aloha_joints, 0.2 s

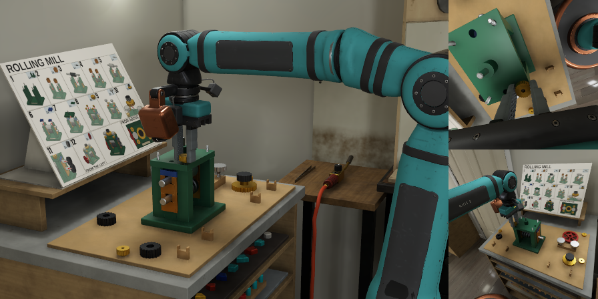R joints 16 -13 106 0 87 -90, 503 -128 175, 0 0 -100, -96 28 0, 24. Camera -54 1172 576, 33 -91 -27, -94 -34 0
[0.282, -0.229, 1.845, 0.002, 1.524, -1.573, 0.22]

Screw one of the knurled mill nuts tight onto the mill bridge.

[0.283, -0.228, 1.845, 0.002, 1.524, -0.988, 0.00]
